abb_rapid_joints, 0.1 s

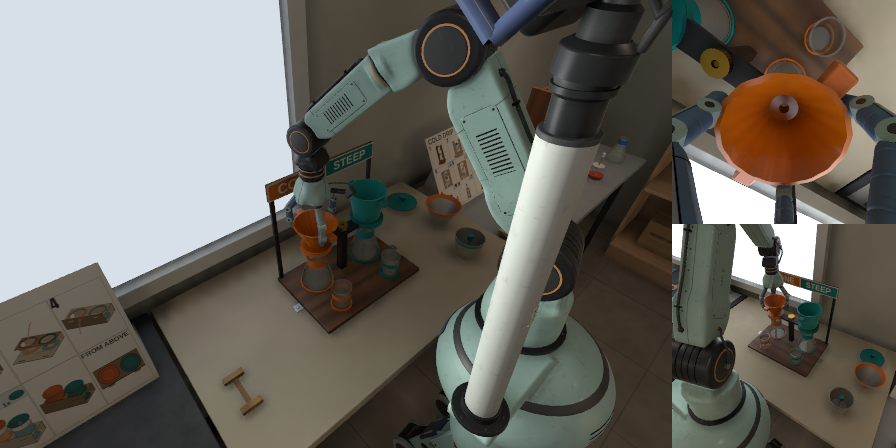R joints -17 25 105 -3 46 -79, 458 135 223, 0 -2 -100, -14 99 -2, 100, tips 0 -63 147, 49 28 147, -48 28 147. Torso joints 314. Base. Camera -140 573 841, 59 -50 -64, -65 -76 0
MoveAbsJ [-16.9,24.7,105.4,-3.3,45.7,-78.7], vmax, fine, tool0;
g_MoveTo 100.5;
Set_thumb [0.0,-62.7,147.2];
Set_index [49.1,28.2,146.7];
Set_middle [-48.0,27.7,146.7];
Set_torso [313.7];
Set_base [0.0,0.0,0.0];

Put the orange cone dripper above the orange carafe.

MoveAbsJ [-17.0,24.8,105.1,-3.2,45.9,-78.7], vmax, fine, tool0;
g_MoveTo 100.2;
Set_thumb [0.0,-64.3,147.2];
Set_index [50.2,28.7,147.2];
Set_middle [-49.1,28.2,147.2];
Set_base [0.0,-0.1,0.0];
